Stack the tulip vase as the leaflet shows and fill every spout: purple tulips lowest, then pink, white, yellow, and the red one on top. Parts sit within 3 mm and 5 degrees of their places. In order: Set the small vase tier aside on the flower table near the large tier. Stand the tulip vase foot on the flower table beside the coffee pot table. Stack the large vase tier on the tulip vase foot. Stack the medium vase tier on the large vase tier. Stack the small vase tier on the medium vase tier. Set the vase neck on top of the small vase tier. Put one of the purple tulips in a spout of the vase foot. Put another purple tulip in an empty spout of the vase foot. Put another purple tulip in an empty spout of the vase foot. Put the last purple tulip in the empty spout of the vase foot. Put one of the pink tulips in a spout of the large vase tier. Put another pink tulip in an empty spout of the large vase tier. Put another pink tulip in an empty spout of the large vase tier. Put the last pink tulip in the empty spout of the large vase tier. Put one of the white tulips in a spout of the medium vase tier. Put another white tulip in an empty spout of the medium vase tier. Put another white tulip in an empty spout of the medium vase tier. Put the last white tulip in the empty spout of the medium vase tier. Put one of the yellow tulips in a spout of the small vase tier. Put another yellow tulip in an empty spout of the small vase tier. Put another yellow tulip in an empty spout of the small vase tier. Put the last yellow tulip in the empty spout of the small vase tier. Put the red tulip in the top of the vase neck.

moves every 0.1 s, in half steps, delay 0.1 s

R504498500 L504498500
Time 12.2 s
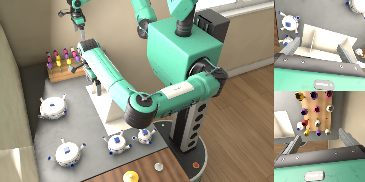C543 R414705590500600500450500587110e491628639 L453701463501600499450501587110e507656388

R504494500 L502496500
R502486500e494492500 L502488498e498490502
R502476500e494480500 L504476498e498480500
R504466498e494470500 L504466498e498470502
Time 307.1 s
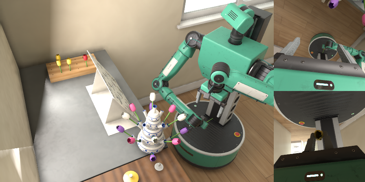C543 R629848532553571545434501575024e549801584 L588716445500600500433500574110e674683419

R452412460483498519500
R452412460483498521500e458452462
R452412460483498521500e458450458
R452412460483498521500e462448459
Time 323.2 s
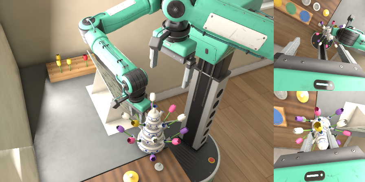C543 R504695414506600507431499572042e454638491 L525616384500600500432500573110e612583360

R438468567505522503500
R427486581505526503500
R425498587507530506500e463492584
R425502587507532506500e466490588
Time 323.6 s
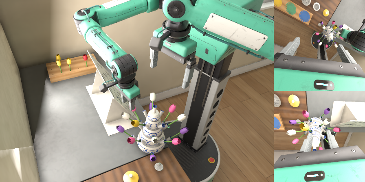C543 R492688425505600509442496581042e446634504 L525616384500600500432500573110e612583360

R426504585506532508500e473494586
R428506585506532508500e476494591
R427508587506534508500
R425510587506536508500
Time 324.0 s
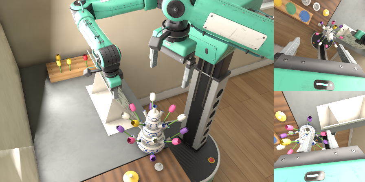C543 R476689443502599512463490592042e440632523 L525616384500600500432500573110e612583360

R428510585508536508500
R428512585508534510500
R428514585506534510500e500494584
R430516586506536510500e503490581
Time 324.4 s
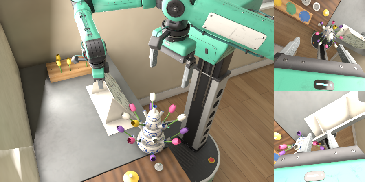C543 R460691461500599516489484598042e437632543 L524616385500600500432500573110e612583360

R432518586505536512500
R432520586505536512500
R432522586505536512500
R434524587503536511500
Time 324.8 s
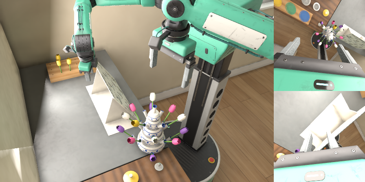C543 R444696480497598520517480597042e439630561 L524616385500600500432500573110e612583360

R436524587503536513500
R436526587505536514500e518492562
R436526587505534514500e518490554
R437526588503532513500
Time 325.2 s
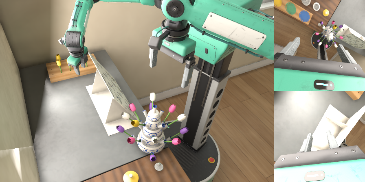C543 R429701498495597524544481588042e443630576 L524616385500600500432500573110e612583360

R438528586503532513500
R439528588503532513500
R437528588503532513500
R439528588503530513500
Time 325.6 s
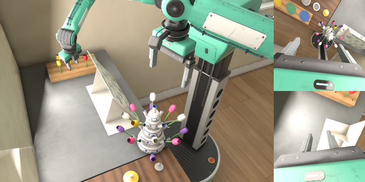C543 R415708517492596528565484574042e447629587 L524616385500600500432500573110e612583360

R440528586501528513500
R440528586501526513500
R440528586501524513500e507494514
R440530586502524511500
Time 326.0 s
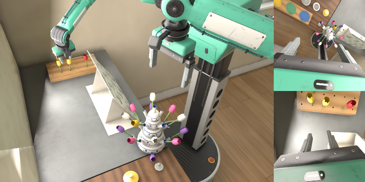C543 R401715536490595531581489558042e451629595 L524616385500600500432500573110e612583360

R440528586502522511500
R441530589502520511500
R445528583500516508500
R451526575501510506500
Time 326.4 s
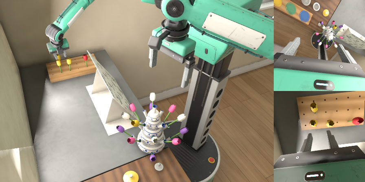C543 R388722555489593534590495544042e453629597 L524616385500600500432500573110e612583360

R461522558501504504500
R472514540
R486506523
R496500509
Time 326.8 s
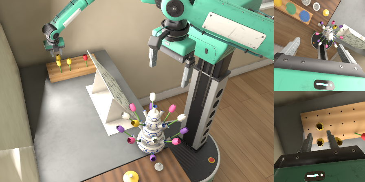C543 R379727568488593534592497540042e453631597 L524616385500600500432500573110e612583360

hold
hold
hold
hold
R505496497
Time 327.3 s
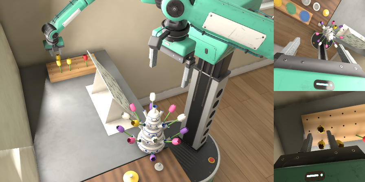C543 R378727569488593534592497540042e453631597 L524616385500600500432500573110e612583360

R505496495
hold
hold
hold
R504508507497502505500
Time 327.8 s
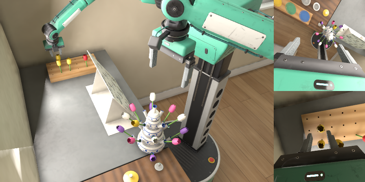C543 R378727568488593534592497540042e453631597 L524616385500600500432500573110e612583360

R505520514495502511497
R504534519495502511500
R500540518498500508497
R498540518499500504500
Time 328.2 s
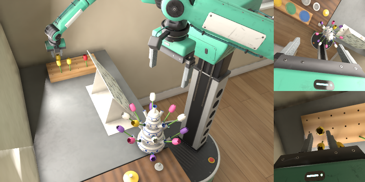C543 R378732571483593532592504539039e454631598 L524616385500600500432500573110e612583360

R497536514500500502497
R500530510
R500522508500500502497
R502510507
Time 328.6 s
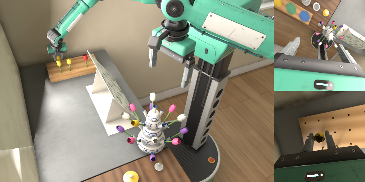C543 R377740574481593532592505539032e453634596 L524616385500600500432500573110e612583360

R503500503500500500497
hold
R504496501500500500497
hold
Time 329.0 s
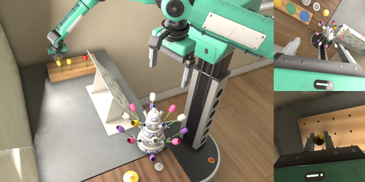C543 R377742575481593532592505539027e453635596 L524616385500600500432500573110e612583360

hold
hold
R504494501
R504480501
R504462501e501482506
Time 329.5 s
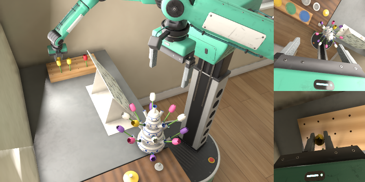C543 R377742575481593532592506539025e453635596 L524616385500600500432500573110e612583360

R503442503
R507428504
R514420503499498498497
R518412500497494497496
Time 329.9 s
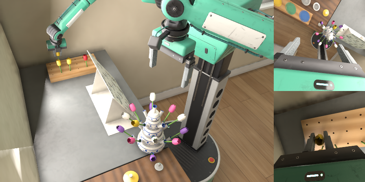C543 R378731575481593532592506539025e455630601 L524616385500600500432500573110e612583360

R529404493495490495509
R542402481493488494497
R549406467492486492496
R555414454490484491509
